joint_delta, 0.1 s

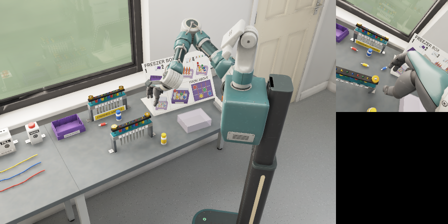R joints 116 45 -114 137 67 -105 147, 439 -168 241, 20 0 -98, 54 -84 11, 47, tips 15 16 125, 24 78 126, 6 78 125, -10 41 65, -21 39 60. Torso joints 701. Base. Camera 158 1112 1163, 13 -79 -61, -99 -16 1

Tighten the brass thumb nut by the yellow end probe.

done
